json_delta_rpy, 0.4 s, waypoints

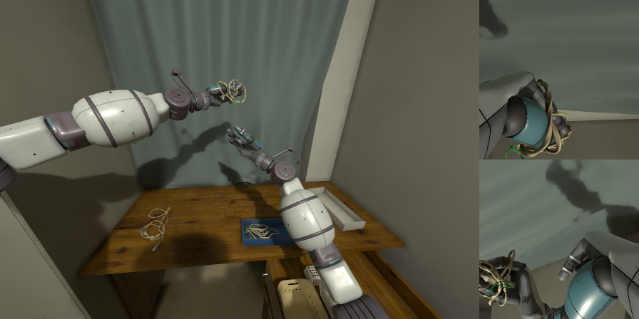R 808 22 629, -4 65 76, 82 46 -35, 32, tips 21 22 153, 21 95 154, 9 54 93. L 880 7 792, 8 -93 35, -95 4 32, 0, tips 16 -57 152, 30 -57 153, 5 -65 156. Base. Head 0 23. Camera 178 0 771, 92 0 -39, 0 -100 0

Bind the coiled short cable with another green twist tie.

{"right": {"position": {"x": 1.9, "y": -1.8, "z": 11.2}, "rotation": {"roll": 9.9, "pitch": 8.6, "yaw": 9.1}, "thumb": {"thumb_x": 0.0, "thumb_y": -0.4, "thumb_z": 0.0}, "index": {"index_x": -0.5, "index_y": 0.8, "index_z": -0.5}, "middle": {"middle_x": 0.0, "middle_y": -0.2, "middle_z": 0.0}}, "left": {"position": {"x": -0.1, "y": 0.2, "z": 0.2}, "thumb": {"thumb_x": 7.4, "thumb_y": -11.9, "thumb_z": -3.6}, "index": {"index_x": -0.8, "index_y": 5.3, "index_z": -2.2}, "middle": {"middle_x": 1.0, "middle_y": 8.1, "middle_z": -4.2}}, "base": {"forward": 0.0, "left": 0.1, "turn_left": 0.0}}
